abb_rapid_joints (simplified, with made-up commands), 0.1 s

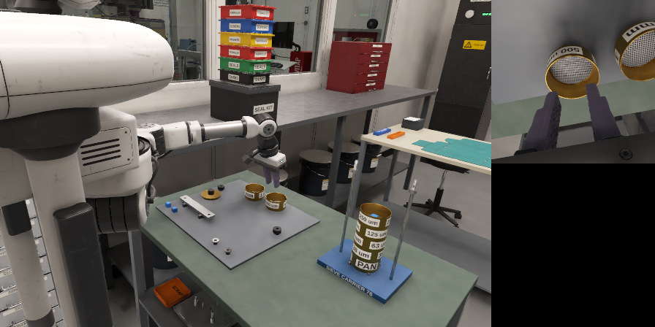R joints -55 89 86 85 98 80 154, 861 118 955, 26 -2 -97, 8 100 0, 28. Torso joints 672. Base. Camera 8 -515 1440, 69 62 -37, 68 -73 4
MoveAbsJ [-54.9,89.0,86.2,85.5,97.9,80.2,153.9], v10, fine, tool0;
g_MoveTo 28.3;
Set_torso [671.7];
Set_base [0.0,0.0,0.0];

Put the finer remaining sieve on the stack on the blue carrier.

MoveAbsJ [-54.8,88.9,86.4,85.4,98.0,80.0,153.8], v10, fine, tool0;
